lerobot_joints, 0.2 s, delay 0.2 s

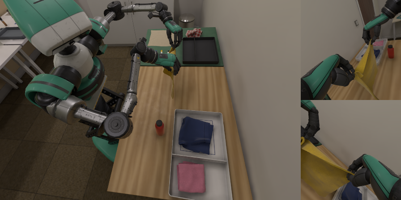R joints 85 18 -72 111 32 -91 69, 503 80 312, 29 7 -96, 93 20 29, 0, tips 16 41 123, 21 56 125, 4 56 124, -13 51 122, -27 54 109. L joints 76 85 -61 106 124 -53 -25, 491 283 311, 5 -36 -93, -75 60 -27, 0, tips 15 -43 123, 21 -57 125, 3 -55 125, -13 -51 121, -28 -53 109. Torso joints 251. Base. Camera 530 -492 876, -17 55 -82, 98 15 -10
{"right_j1.pos": 85.3, "right_j2.pos": 17.6, "right_j3.pos": -71.7, "right_j4.pos": 110.8, "right_j5.pos": 32.3, "right_j6.pos": -91.1, "right_j7.pos": 69.2, "right_grip.pos": 0, "right_thumb_x.pos": 15.8, "right_thumb_y.pos": 41.5, "right_thumb_z.pos": 122.8, "right_index_x.pos": 20.9, "right_index_y.pos": 56.0, "right_index_z.pos": 125.2, "right_middle_x.pos": 3.9, "right_middle_y.pos": 56.2, "right_middle_z.pos": 124.2, "right_ring_x.pos": -12.8, "right_ring_y.pos": 51.5, "right_ring_z.pos": 121.7, "right_little_x.pos": -27.3, "right_little_y.pos": 54.1, "right_little_z.pos": 109.5, "left_j1.pos": 75.6, "left_j2.pos": 85.1, "left_j3.pos": -61.2, "left_j4.pos": 105.6, "left_j5.pos": 123.6, "left_j6.pos": -53.1, "left_j7.pos": -24.7, "left_grip.pos": 0, "left_thumb_x.pos": 15.2, "left_thumb_y.pos": -42.7, "left_thumb_z.pos": 122.7, "left_index_x.pos": 20.9, "left_index_y.pos": -57.2, "left_index_z.pos": 125.3, "left_middle_x.pos": 3.4, "left_middle_y.pos": -55.2, "left_middle_z.pos": 124.8, "left_ring_x.pos": -12.7, "left_ring_y.pos": -51.1, "left_ring_z.pos": 121.4, "left_little_x.pos": -27.6, "left_little_y.pos": -53.0, "left_little_z.pos": 109.3, "t1.pos": 251.0, "forward.pos": 0.0, "left.pos": 0.0, "turn_left.pos": 0.0}

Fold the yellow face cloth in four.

{"right_j1.pos": 85.0, "right_j2.pos": 16.1, "right_j3.pos": -71.7, "right_j4.pos": 111.9, "right_j5.pos": 33.1, "right_j6.pos": -95.0, "right_j7.pos": 71.1, "right_grip.pos": 0, "right_thumb_x.pos": 16.1, "right_thumb_y.pos": 50.9, "right_thumb_z.pos": 119.6, "right_index_x.pos": 20.3, "right_index_y.pos": 47.9, "right_index_z.pos": 122.3, "right_middle_x.pos": 4.0, "right_middle_y.pos": 55.7, "right_middle_z.pos": 124.3, "right_ring_x.pos": -12.8, "right_ring_y.pos": 52.1, "right_ring_z.pos": 121.7, "right_little_x.pos": -27.3, "right_little_y.pos": 54.1, "right_little_z.pos": 109.5, "left_j1.pos": 74.1, "left_j2.pos": 85.1, "left_j3.pos": -59.9, "left_j4.pos": 104.2, "left_j5.pos": 130.2, "left_j6.pos": -58.9, "left_j7.pos": -44.6, "left_grip.pos": 0, "left_thumb_x.pos": 16.7, "left_thumb_y.pos": -52.1, "left_thumb_z.pos": 119.2, "left_index_x.pos": 20.3, "left_index_y.pos": -48.9, "left_index_z.pos": 122.4, "left_middle_x.pos": 3.8, "left_middle_y.pos": -51.2, "left_middle_z.pos": 122.9, "left_ring_x.pos": -12.7, "left_ring_y.pos": -51.1, "left_ring_z.pos": 121.4, "left_little_x.pos": -27.5, "left_little_y.pos": -53.0, "left_little_z.pos": 109.3, "t1.pos": 251.0, "forward.pos": 0.0, "left.pos": 0.1, "turn_left.pos": 0.0}
